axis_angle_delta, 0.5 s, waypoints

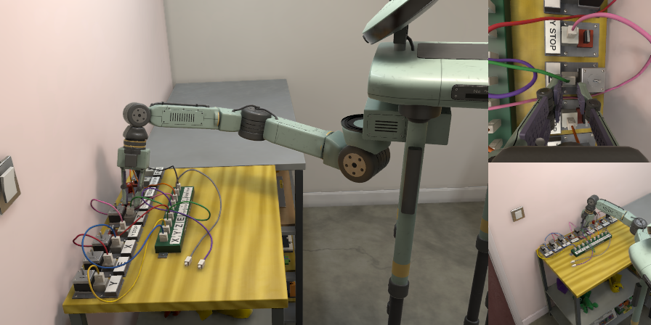R 868 181 69, 4 32 -95, 95 29 14, 21. Base. Camera 129 1279 754, 30 -86 -42, -95 -31 -5

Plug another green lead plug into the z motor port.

position: -0.1 0.9 0.3; rotation: -0.99 0.13 -0.09 18.7; gripper: 0.8
base: 0.0 0.0 0.0
